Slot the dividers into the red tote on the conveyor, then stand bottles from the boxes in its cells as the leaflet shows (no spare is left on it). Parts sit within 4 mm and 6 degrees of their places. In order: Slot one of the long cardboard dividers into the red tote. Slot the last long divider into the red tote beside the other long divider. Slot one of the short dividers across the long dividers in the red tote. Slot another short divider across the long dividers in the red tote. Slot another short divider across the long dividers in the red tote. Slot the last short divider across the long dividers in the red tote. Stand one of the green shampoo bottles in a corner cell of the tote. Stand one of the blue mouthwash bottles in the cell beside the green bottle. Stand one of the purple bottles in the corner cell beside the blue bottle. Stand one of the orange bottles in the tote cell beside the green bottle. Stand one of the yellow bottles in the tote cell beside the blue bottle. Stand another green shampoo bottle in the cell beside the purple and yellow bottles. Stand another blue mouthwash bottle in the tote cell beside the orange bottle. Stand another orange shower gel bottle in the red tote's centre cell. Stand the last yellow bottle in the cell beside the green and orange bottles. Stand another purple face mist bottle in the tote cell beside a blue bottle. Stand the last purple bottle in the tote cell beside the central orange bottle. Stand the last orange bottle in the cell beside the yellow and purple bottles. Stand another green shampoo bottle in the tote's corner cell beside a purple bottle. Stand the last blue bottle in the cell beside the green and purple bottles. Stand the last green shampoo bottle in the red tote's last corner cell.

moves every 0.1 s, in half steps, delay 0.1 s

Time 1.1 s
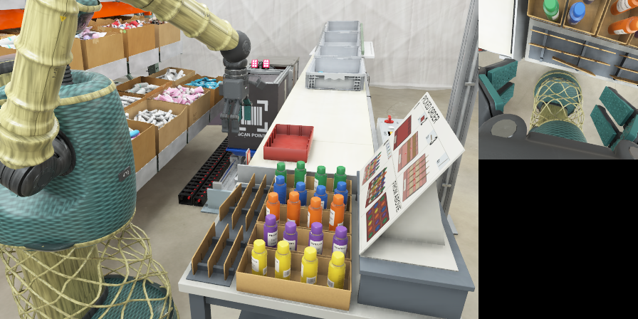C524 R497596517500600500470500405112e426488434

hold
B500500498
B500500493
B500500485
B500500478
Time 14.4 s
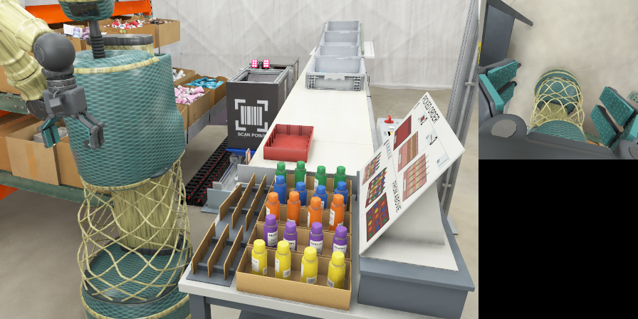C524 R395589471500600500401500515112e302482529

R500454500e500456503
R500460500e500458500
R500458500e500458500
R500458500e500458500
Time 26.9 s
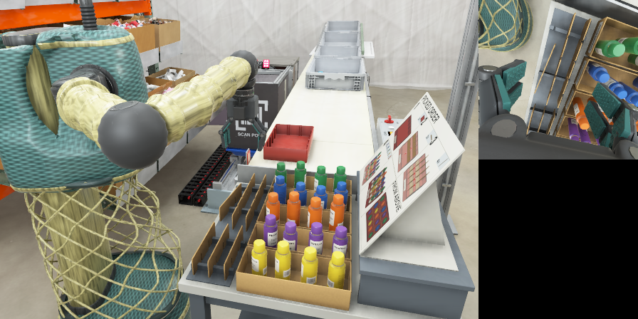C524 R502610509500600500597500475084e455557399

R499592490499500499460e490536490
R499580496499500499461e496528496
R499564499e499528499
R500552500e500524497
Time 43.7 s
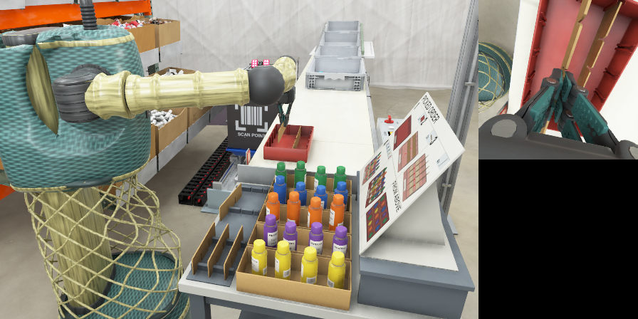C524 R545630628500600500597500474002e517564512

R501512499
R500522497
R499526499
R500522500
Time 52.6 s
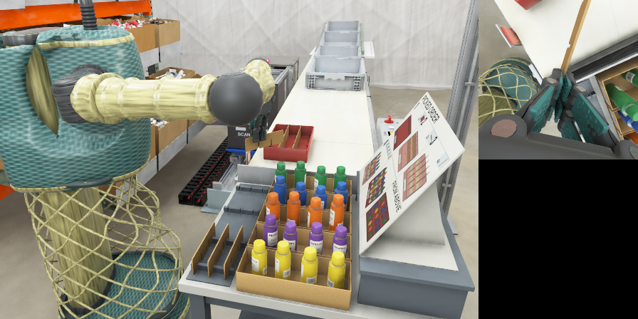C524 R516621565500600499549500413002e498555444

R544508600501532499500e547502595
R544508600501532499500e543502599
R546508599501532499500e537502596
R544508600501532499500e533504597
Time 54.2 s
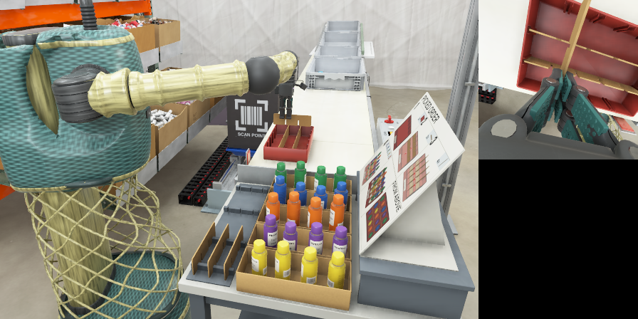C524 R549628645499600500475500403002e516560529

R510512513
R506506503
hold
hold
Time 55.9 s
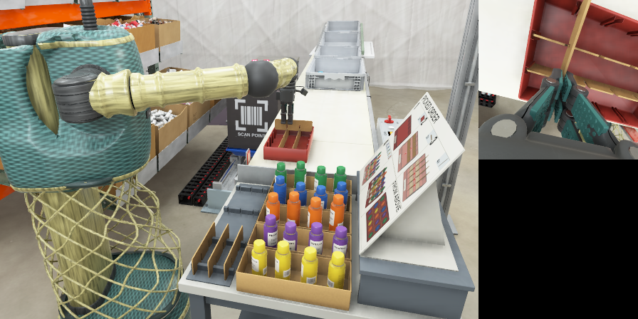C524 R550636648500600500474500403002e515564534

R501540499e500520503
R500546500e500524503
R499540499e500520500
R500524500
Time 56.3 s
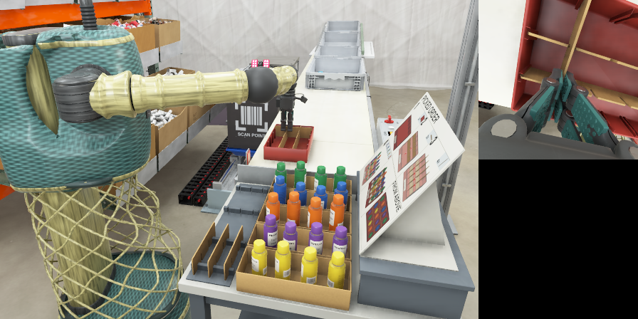C524 R551644648500600500474500403002e515569535

R500512500
hold
hold
R500500500500500500500
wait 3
R500500500500500500520
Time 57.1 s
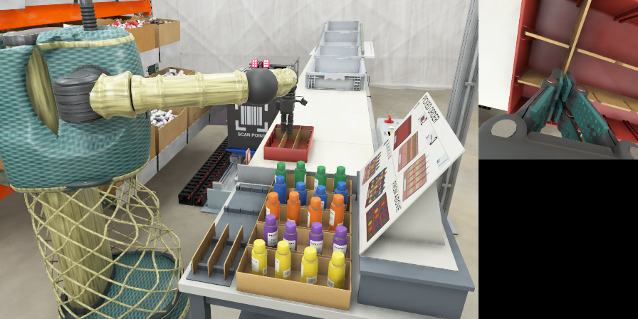C524 R551646648500600500474500403002e515570535

hold
hold
hold
R499494501
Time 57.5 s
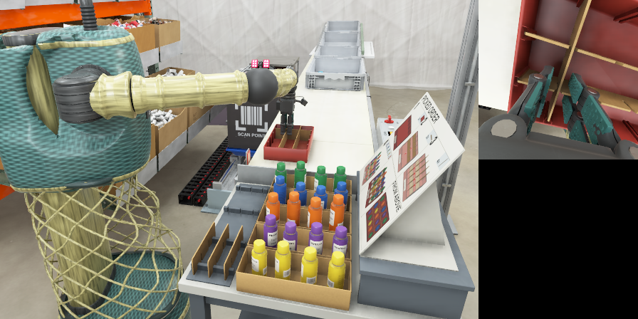C524 R551646648500600500474500403026e515570535

R499482501499500499500
R499464499
R496446493e506472486
R490440479500498500500e503470466
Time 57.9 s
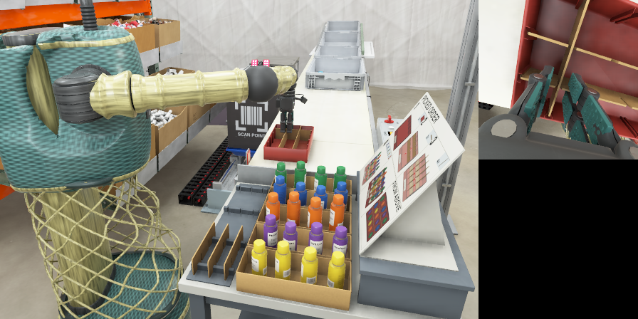C524 R550643648500600499474499403026e515567535

R483450452500496500500e507470445
R474458429500494500500e507468419
R466470412501490501500e505474401
R461480405500484503500e501482394
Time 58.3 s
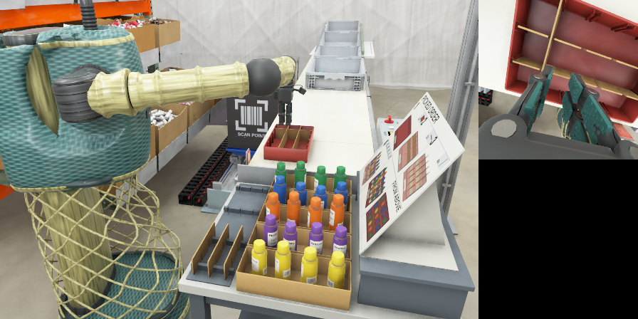C524 R547631639501600500477500403026e517560523

R461488400499480501500e497486393
R460494398499478501500e493494391
R460498398499476501500e488494395
R460500398497474503500e484498397
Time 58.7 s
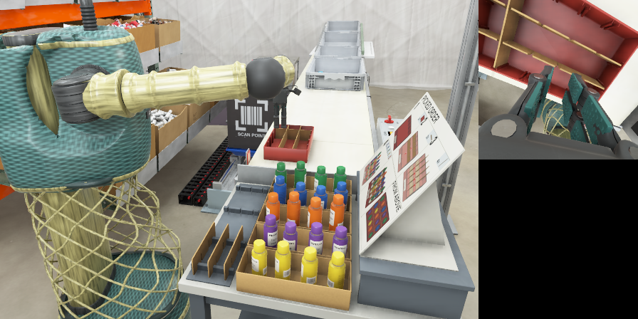C524 R539628617502600500491501400026e516557499

R460502398497474503500e480498398
R460502398500474503500e476502400
R460502398500474503500e470498397
R460504398499474501500e466500398
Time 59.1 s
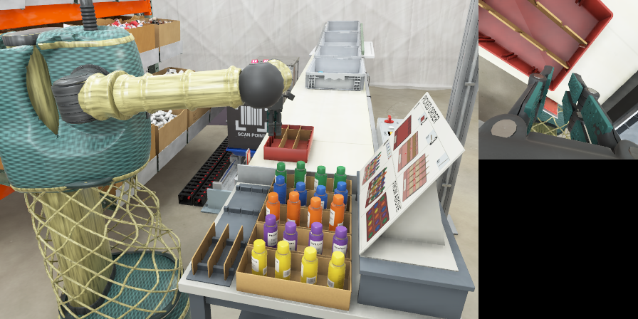C524 R531628595502600500510500400026e512556477

R460504398499474501500e461502403
R460502398497474503500e457502404
R460502398497474503500e452502401
R460502398499474501500e446502404
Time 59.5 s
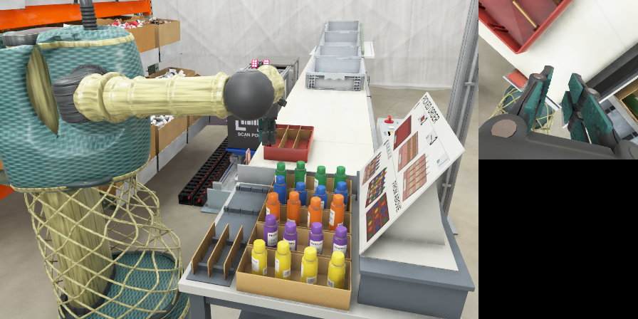C524 R523628573501600501529500404026e504556455

R460502398499474501500e440502404
R460502398499474501500e435502407
R460504398499474501500e429506407
R460504398499474501500e423508410
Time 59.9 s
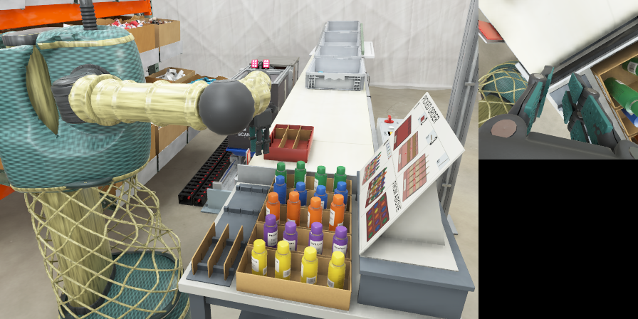C524 R516629554501600501545500411026e492557433

R460502398499474501500e416506411
R460502398499476501500e409506413
R460502398499476501500e405508420
R460502398499474501500e398510421
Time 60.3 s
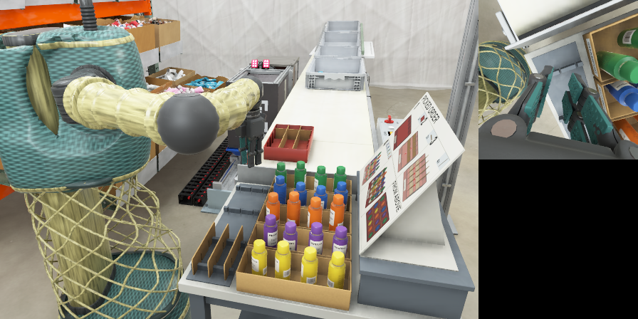C524 R506629529501600501563500422026e474558413

R460504398499474501500e394514428
R460504398499474501500e389516435
R461504400499474501500e384516438
R460504401499474501500e380516445
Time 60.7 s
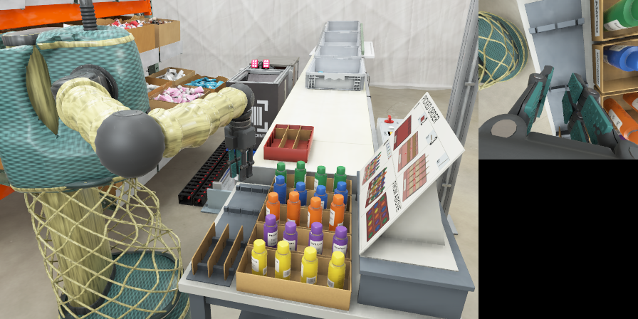C524 R498630507501600501576500436026e450561396

R459504400499474501500e375516452
R459504400499474501500e370520455
R461502400497476500500e373524464
R461506400497476500500
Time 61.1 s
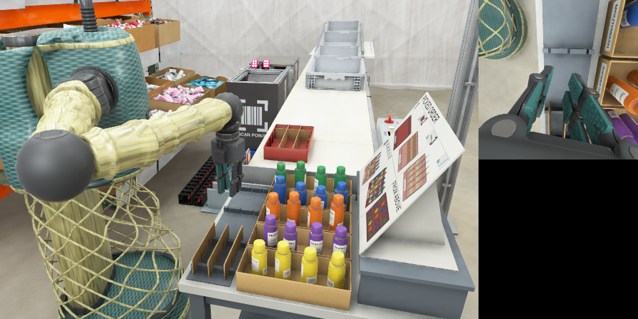C524 R490631485500600501588500452026e423565385

R460508398499476501500
R460508401500480500500
R461508405499484499500
R464510411497488500500
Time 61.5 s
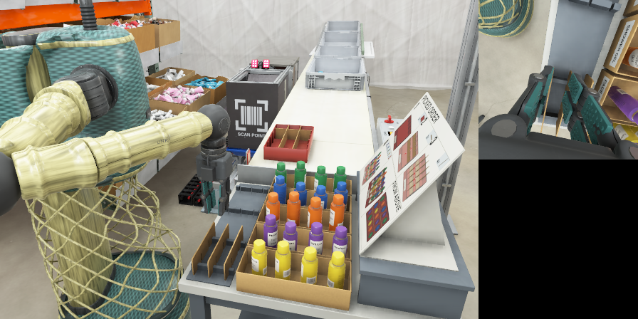C524 R482632463500600501595500467026e394570380

R470510422499492501500
R476510436499496501500
R481512453
R486512466
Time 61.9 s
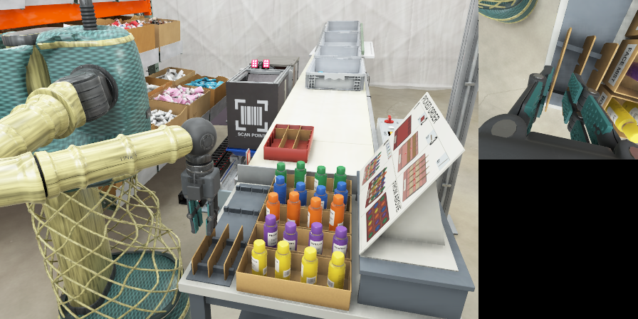C524 R476634447500600501597500474026e374574380

R493512479
R497510489
R499504496
hold
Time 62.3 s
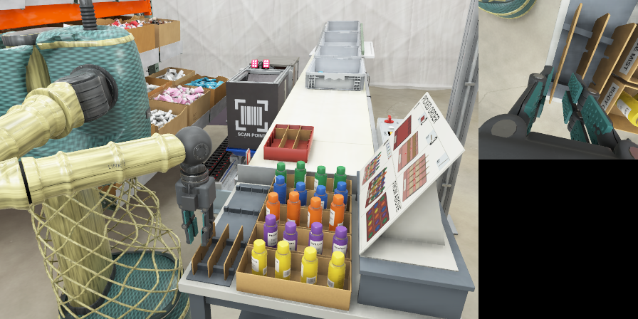C524 R474637440500600500597500474026e369574381

hold
hold
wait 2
R500498503
R500498506
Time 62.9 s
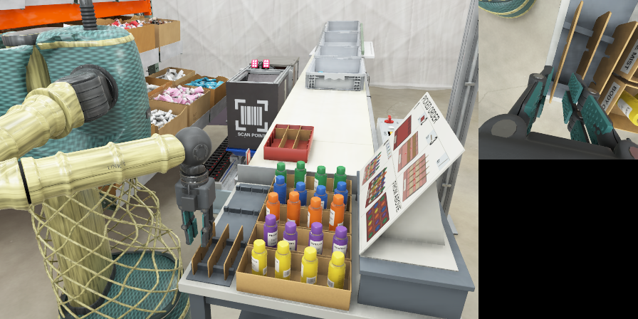C524 R473637440500600500597500474026e368575381

hold
hold
R500500500
hold
R500508500
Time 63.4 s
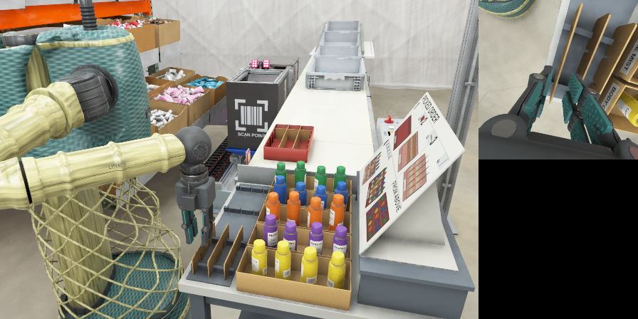C524 R473637440500600500597500474026e369574381

R500520503
R500532503
R500538503
R500534500
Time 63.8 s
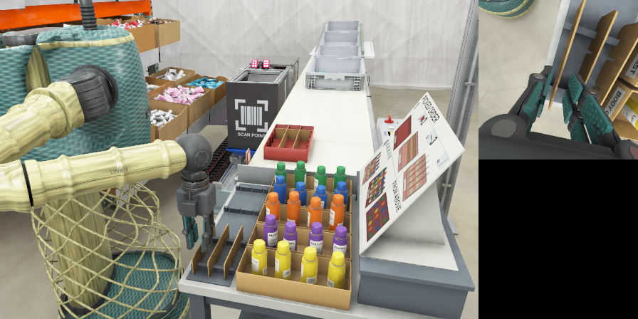C524 R474642440500600500597500474026e369574381

R500524500
R499512501
R499504501
hold
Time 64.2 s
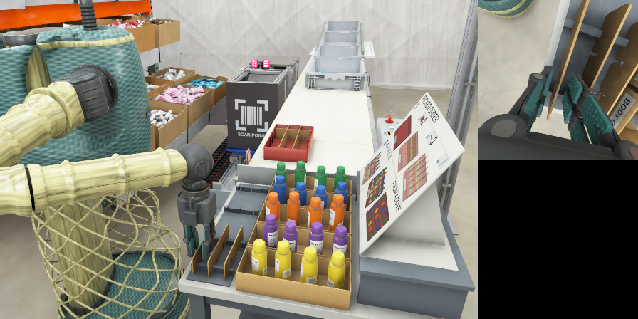C524 R474647440500600500597500474026e370574381

R500498500500500500474
hold
hold
hold
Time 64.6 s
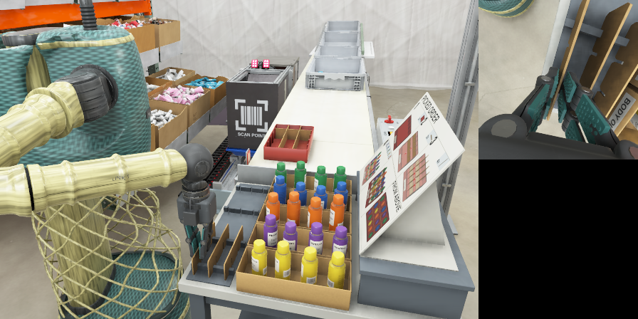C524 R473647440500600500597500474003e370574381

hold
hold
R501488501
R501472501
R501452501
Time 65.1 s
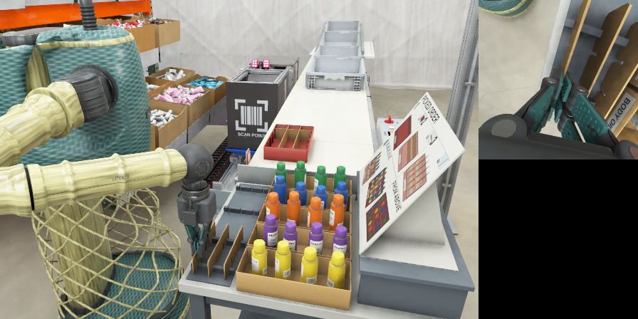C524 R473646440500600500597500474002e370574381

R500438503
R501434504
R503442511
R511452531500502500500
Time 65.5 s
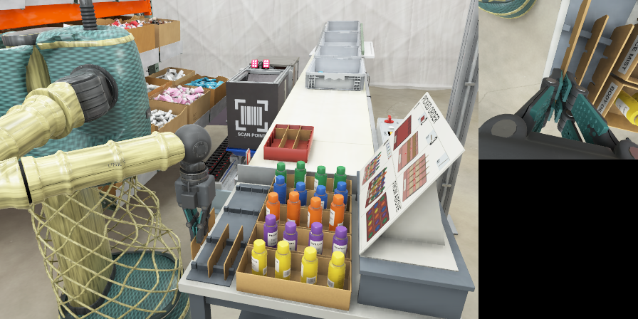C524 R474634440500600500597500474002e369575381

R521462555500504500500
R533470578500508500500
R538476592501512501500
R540482599501518501500
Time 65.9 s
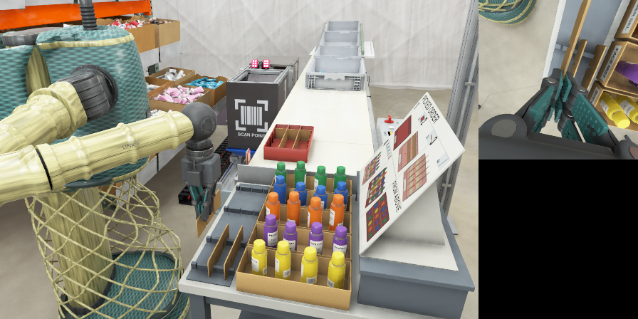C524 R478625451501600500596499471002e381573380

R540488602500522500500
R540490602500524500500
R540492602501526499500
R540494602503528500500e627480528
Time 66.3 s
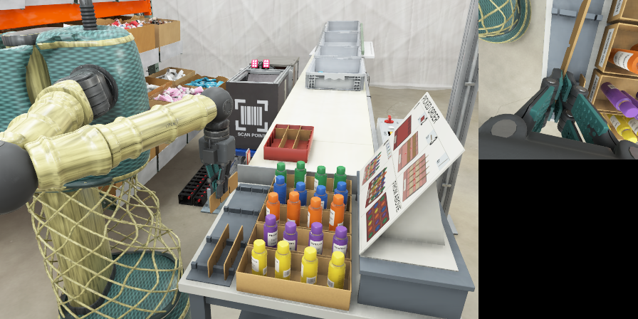C524 R486622473500600499590500456002e408566381

R541494603503528500500e629482535
R541496603501528499500
R540496602501528499500
R540498602500528500500
